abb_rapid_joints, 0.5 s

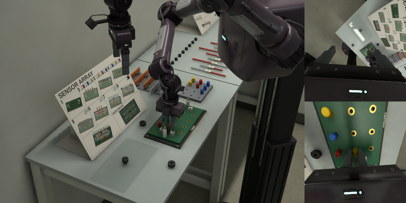R joints 35 55 -84 112 -59 -42 88, 270 -196 892, 0 0 -100, -71 71 0, 14. L joints 131 1 -117 74 -78 46 159, 511 -12 1336, 0 0 -100, 0 -100 0, 110. Torso joints 935. Base. Camera 764 1111 1967, -25 -79 -56, -95 30 0
T_ROB_R: MoveAbsJ [34.8,54.6,-83.8,111.7,-59.2,-41.7,88.4], vmax, fine, tool0;
T_ROB_R: g_MoveTo 14.5;
T_ROB_L: MoveAbsJ [131.0,0.5,-116.7,74.3,-77.9,46.1,158.8], vmax, fine, tool0;
T_ROB_L: g_MoveTo 110.0;
Set_torso [934.6];
Set_base [0.0,0.0,0.0];

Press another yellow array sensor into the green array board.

T_ROB_R: MoveAbsJ [34.3,53.8,-84.1,109.6,-57.4,-41.6,86.5], vmax, fine, tool0;
T_ROB_R: g_MoveTo 0.5;
T_ROB_L: MoveAbsJ [130.8,0.0,-117.2,73.5,-77.9,46.5,158.3], vmax, fine, tool0;
